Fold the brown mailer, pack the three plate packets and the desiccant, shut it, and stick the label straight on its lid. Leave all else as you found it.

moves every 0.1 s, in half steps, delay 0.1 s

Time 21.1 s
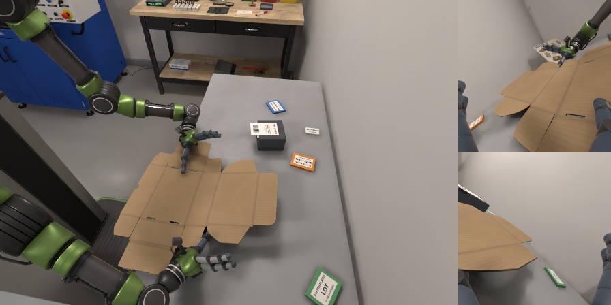C548 R495662312586477546521433428126t500395625i512601629m488601629e383619303 L470671396548488413431556455126t500596632i512399629m488399629e376636441

Rt500499499 Lt500513488
Lt500514487
R502494502500498502500 Lt500515486
R503488504501494506500t500498498 Lt500515484
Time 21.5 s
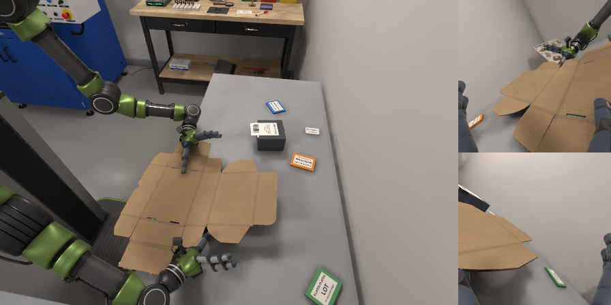C548 R495662312586477546521433428126t500397627i512601629m488601629e383619303 L470671396548488413431556454126t500597632i512399629m488399629e377636441

R501474510501488510500 Lt500516483
R498458516502482514500 Lt500516482
R491446525502476518500 Lt500517481
R482440531501474522500 Lt500518480
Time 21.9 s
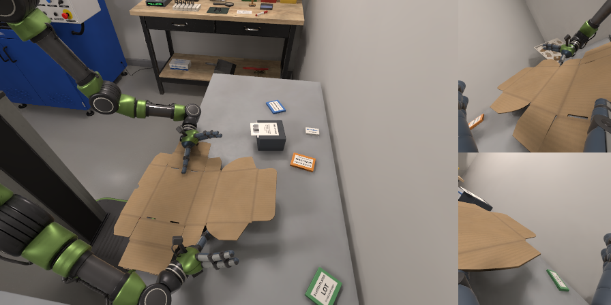C548 R495660313584481550527434430126t500396626i512601629m488601629e383620303 L471671396548488413431555454126t500598631i512399629m488399629e377636441

R473442536500474526500 Lt500518479
R461448538498478527500 Lt500517479
R449460539497484525500 Lt500516481
R441474540495490523500
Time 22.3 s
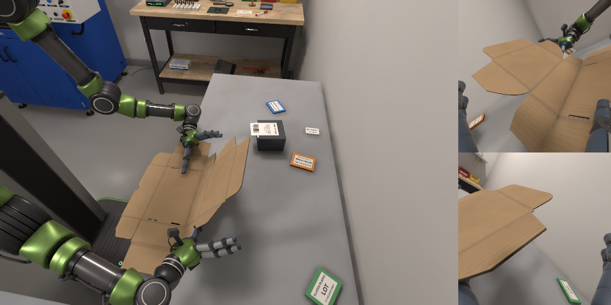C548 R491651318578491562544438435126t500397626i512601629m488601629e379623305 L471671396549488413431556454126t500601629i512399629m488399629e377636441

R437492543494496517500 Lt500514483
R439510544493498509500t500499498 Lt500513484
R447520543494500503500 Lt500511485
R458522536 Lt500510486
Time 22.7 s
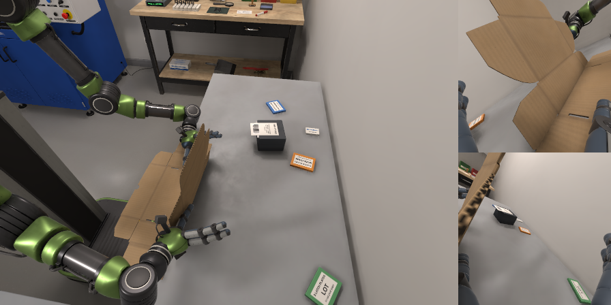C548 R482649324576501565553440440126t500398628i512601629m488601629e370630310 L471671396549488414431556453126t500600630i512399629m488399629e376637441

R473516524496502499500t500495495 Lt500510486
R485510512t500493494 Lt500511486
Rt500492493 Lt500512484
Rt500492493 Lt500513484
